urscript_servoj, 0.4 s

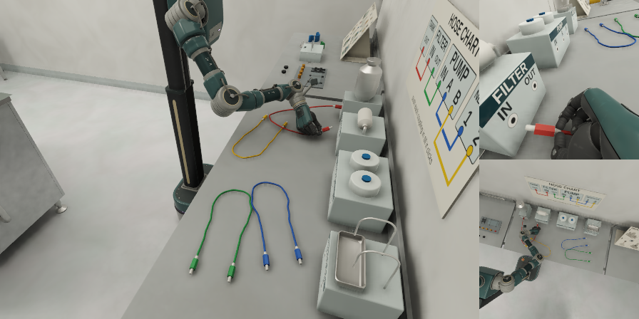R joints 39 24 -65 86 -12 -95 162, 623 -153 19, 75 -1 -66, -3 -100 -2, 0, tips 15 37 106, 19 53 109, 6 46 63, -10 43 55, -23 42 51. Torso joints 773. Base. Camera 622 -1171 687, -25 73 -64, 95 32 -2
servoj([0.6725, 0.4227, -1.1309, 1.4951, -0.2062, -1.6610, 2.8242])
rq_move(255)
set_thumb([0.015, 0.037, 0.106])
set_index([0.019, 0.053, 0.109])
set_middle([0.006, 0.046, 0.063])
set_ring([-0.010, 0.043, 0.055])
set_little([-0.023, 0.042, 0.051])
set_torso([0.773])
set_base([0.000, 0.000, 0.0000])

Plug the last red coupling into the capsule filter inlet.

servoj([0.6538, 0.3585, -1.0235, 1.3919, -0.2570, -1.6118, 2.7689])
set_thumb([0.019, 0.047, 0.102])
set_index([0.021, 0.043, 0.103])
set_ring([-0.011, 0.043, 0.056])
set_little([-0.022, 0.042, 0.051])
set_base([0.000, 0.000, -0.0002])
